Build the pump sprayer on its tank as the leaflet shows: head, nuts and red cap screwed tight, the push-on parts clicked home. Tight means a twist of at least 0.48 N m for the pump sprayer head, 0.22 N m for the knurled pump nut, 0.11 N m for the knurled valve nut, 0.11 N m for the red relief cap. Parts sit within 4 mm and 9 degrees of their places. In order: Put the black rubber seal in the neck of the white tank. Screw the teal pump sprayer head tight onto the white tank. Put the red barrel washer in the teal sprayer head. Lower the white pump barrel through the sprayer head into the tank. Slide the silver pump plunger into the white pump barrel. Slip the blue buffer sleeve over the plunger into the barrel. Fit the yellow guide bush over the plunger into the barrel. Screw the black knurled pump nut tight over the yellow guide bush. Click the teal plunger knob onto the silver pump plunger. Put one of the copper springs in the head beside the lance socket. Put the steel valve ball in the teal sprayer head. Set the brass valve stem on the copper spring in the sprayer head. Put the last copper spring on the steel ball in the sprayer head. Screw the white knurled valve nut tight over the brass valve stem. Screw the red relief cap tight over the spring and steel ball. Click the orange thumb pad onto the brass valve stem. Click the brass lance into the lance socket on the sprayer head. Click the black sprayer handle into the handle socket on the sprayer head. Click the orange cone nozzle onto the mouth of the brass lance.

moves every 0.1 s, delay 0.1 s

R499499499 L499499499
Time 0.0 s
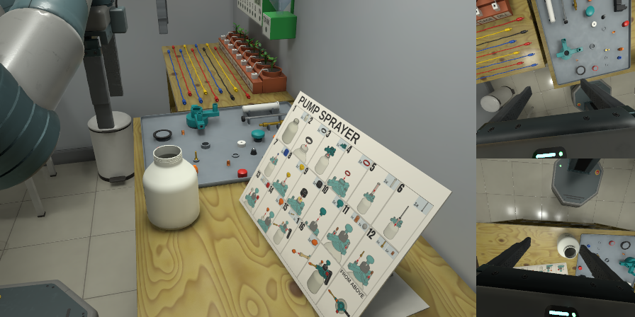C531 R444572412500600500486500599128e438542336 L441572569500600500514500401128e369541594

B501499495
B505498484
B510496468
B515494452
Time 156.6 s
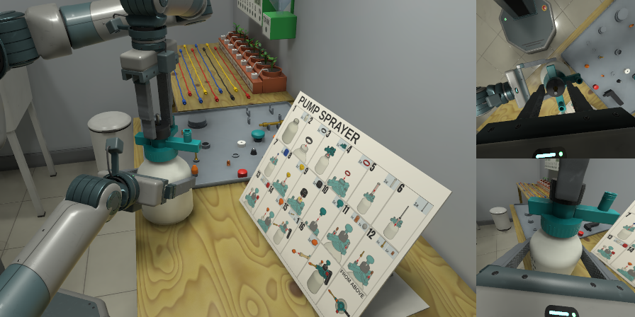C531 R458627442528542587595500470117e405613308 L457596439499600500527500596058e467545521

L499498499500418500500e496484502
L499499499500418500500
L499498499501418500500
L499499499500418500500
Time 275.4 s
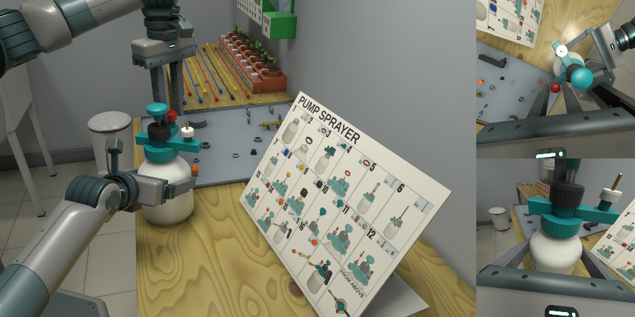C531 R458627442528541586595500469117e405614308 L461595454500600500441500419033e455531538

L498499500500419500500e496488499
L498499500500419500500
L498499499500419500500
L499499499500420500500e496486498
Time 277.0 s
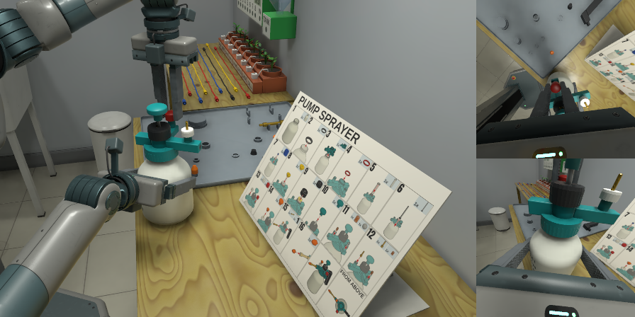C531 R458627442529541586595500469117e405614308 L461595454500600500590500456025e452523538

L499499499499576500500
L499499499500580500500e505511500
L499499499500581500500
L499499499500582500500
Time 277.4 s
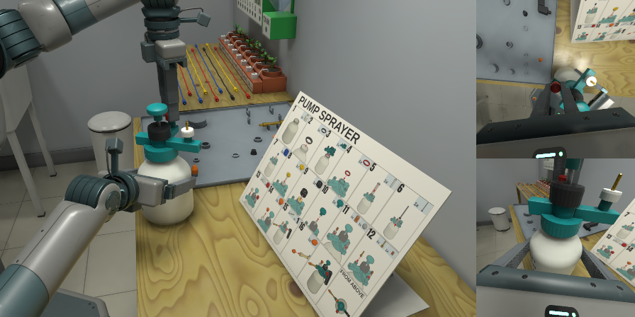C531 R458627442529541586595500468117e405614308 L461595454499600500537500407025e453526538

L498499499500582500500
L498499500499582500500e504513500
L498499500499582500500
L499499500499582500500
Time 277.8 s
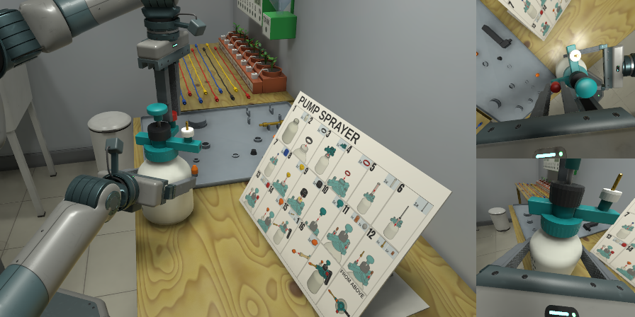C531 R458627442529541586595500468117e405614308 L461595454500600500453500412025e455530538

L499499499500582500500e504510499
L499499499500582500500
L499499499500582500500
L498499499500582500500
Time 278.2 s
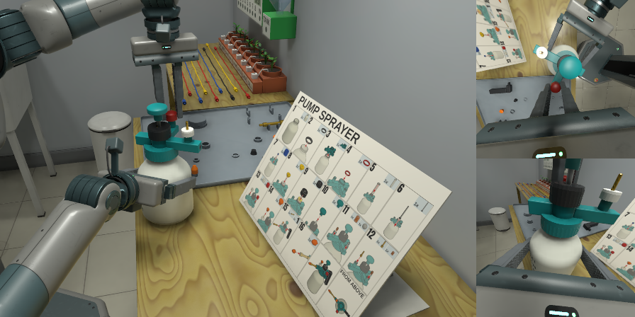C531 R458627442528541586595501468117e405614308 L461595454500600500402500478025e456533538

L499499499500582500500e504511500
L499499499500582500500
L499499499500582500500
L498499499500582500500
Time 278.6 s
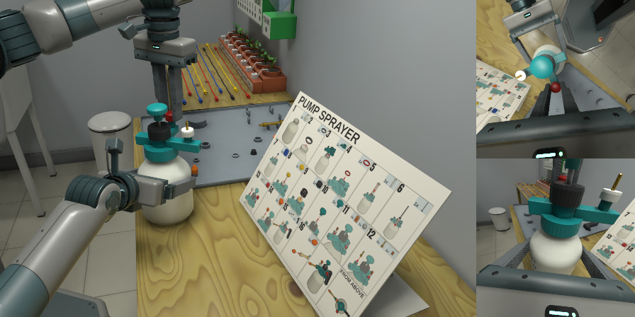C531 R458627442528541586595501469117e405614308 L461595454500600500420500560025e457537538

L498499499499582500500e503512499
L498499499499583500500
L499499499499582500500
L499499499500582500500e503509498
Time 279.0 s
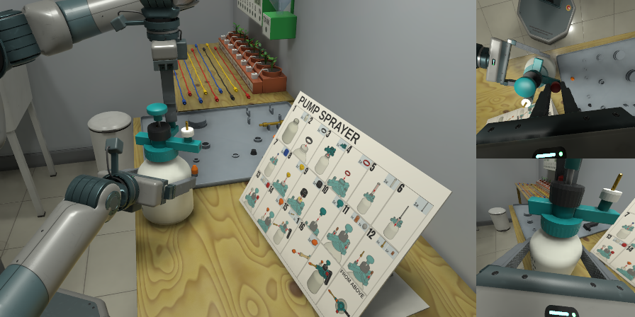C531 R458627442528541586595500469117e405614308 L461595454500600500494500600025e458540537

L499499499500582500500
L499499499500581500500
L498499499500575500500
L498499500500565500500
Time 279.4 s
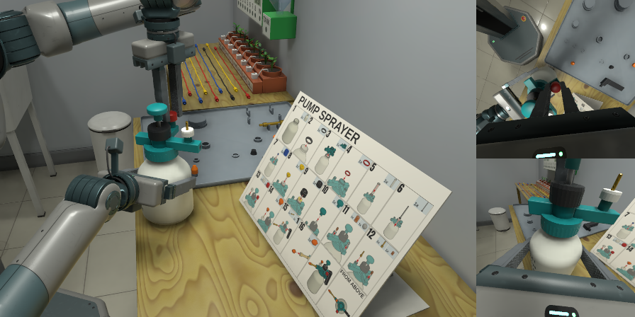C531 R458627442529541586595501468117e405614308 L461595454500600500572500570025e459543537

L498499500500546500500
hold
L499498499
hold
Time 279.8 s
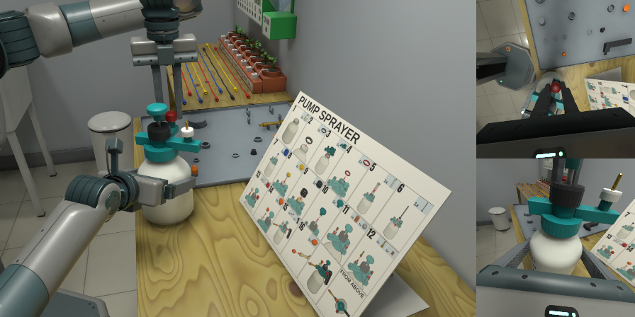C531 R458627442528541586595500469117e405614308 L461595454500600500598500520025e459546536

hold
hold
L498499499500500500515
L498499500500500500508
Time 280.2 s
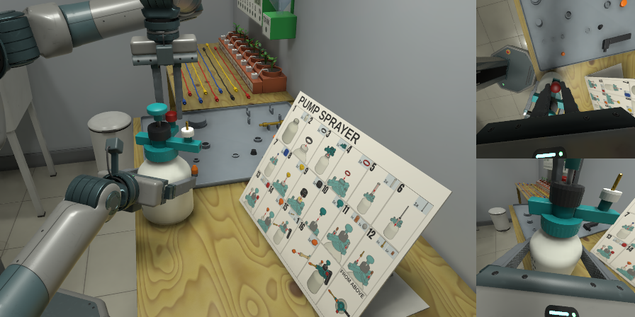C531 R458627442528541586595501468117e405614308 L461595454500600500599500516025e459546536

L499499500500497500500e499497502
L499499500500483500500
L499499499500466499500
L499498499500446499500
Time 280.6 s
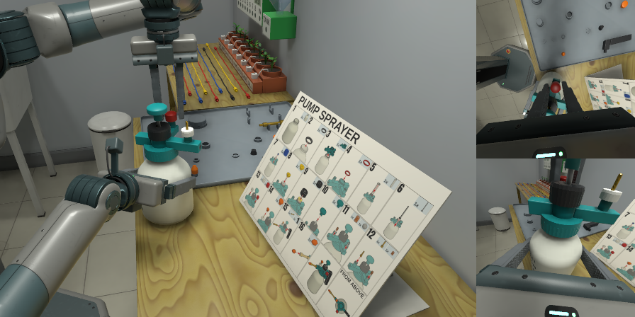C531 R458627442528541586595500469117e405614308 L461595454500600500598500520033e459546536

L499498499500433499500e498491501
L499498499500424500500
L499499500500420500500
L499498500500418500500e497488502
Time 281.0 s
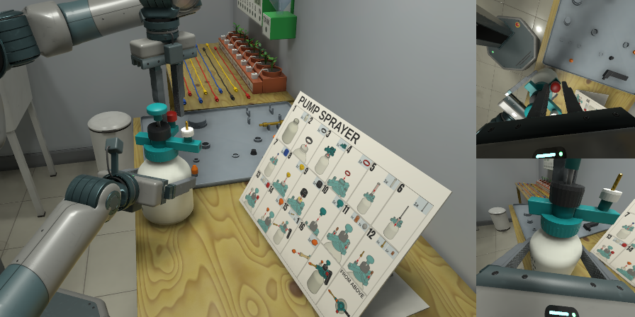C531 R458627442528541586595500469117e405614308 L461595454500600500568500573033e459543537

L498499499500418500500
L498498499500418500500
L498499499500418500500
L499499500500418500500e497489500
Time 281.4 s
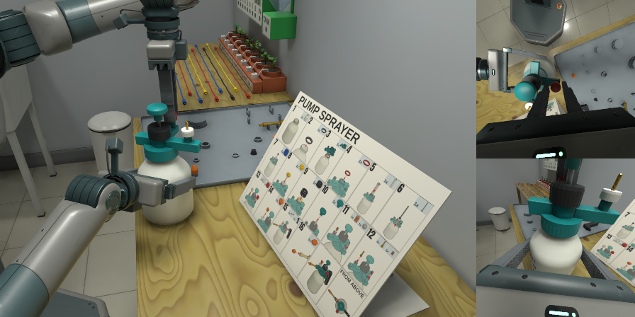C531 R458627442528541586595500469117e405614308 L461595454500600500489500599033e458540537

L499499500500418500500
L499499500500418500500
L498498499500418500500
L498498499501418500500e498488499
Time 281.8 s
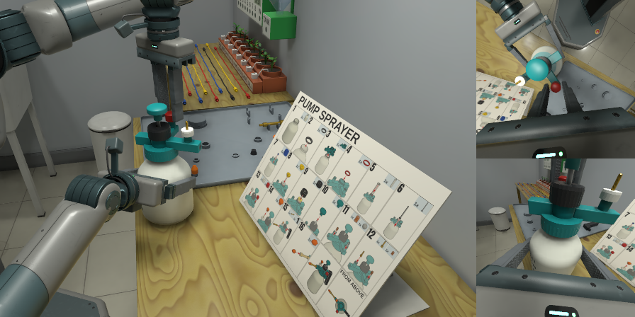C531 R458627442528541586595500469117e405614308 L461595454500600500417500556033e457537538

L498498499501418500500
L499498499500418500500
L499498499500418500500e496487501
L499499500500418500500
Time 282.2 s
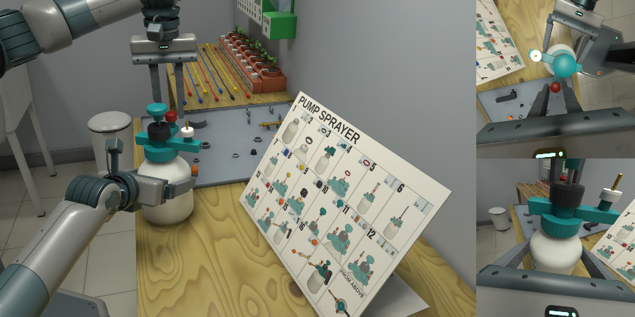C531 R458627442528541586595500469117e405614308 L461595454500600500404500473033e456533538

L499499500500418500500
L498499499500418500500
L498499499500418500500e496488500
L498499499500418500500
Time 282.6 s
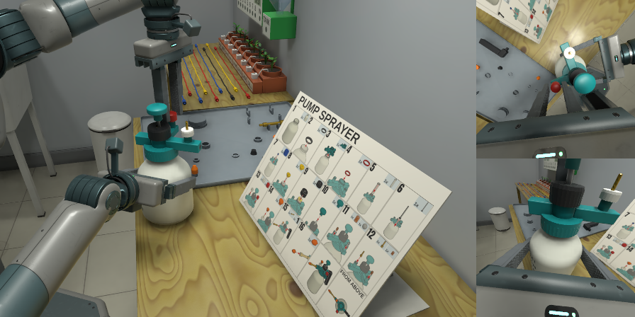C531 R458627442528541586595500469117e405614308 L461595454500600500458500409033e454530538

L499499499500418500500
L499499499500418500500e496487499
L499499499500420500500
L499499500500426500500
